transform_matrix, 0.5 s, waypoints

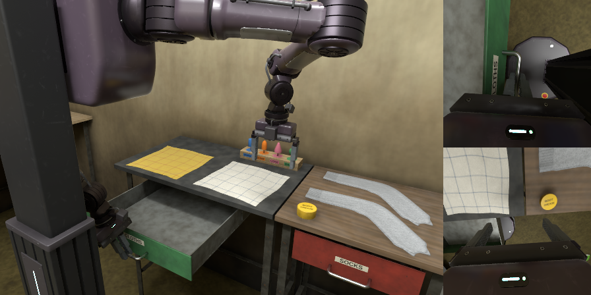R 394 -327 959, 0 0 -100, 0 -100 0, 110. L 80 -5 695, 20 -31 -93, -98 0 -21, 10. Base. Camera -430 -634 1327, 80 48 -36, 51 -86 1
right matrix: 1.000 0.000 -0.003 0.394 0.000 -1.000 0.002 -0.327 -0.003 -0.002 -1.000 0.959; gripper: 0.110
left matrix: -0.060 -0.978 0.198 0.080 -0.950 -0.005 -0.313 -0.005 0.307 -0.207 -0.929 0.695; gripper: 0.010
base: 0.000 0.000 0.000

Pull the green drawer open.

right matrix: 1.000 0.000 -0.002 0.393 0.000 -1.000 0.002 -0.327 -0.002 -0.002 -1.000 0.960
left matrix: -0.066 -0.980 0.186 0.079 -0.952 0.006 -0.305 -0.003 0.298 -0.197 -0.934 0.692; gripper: 0.032
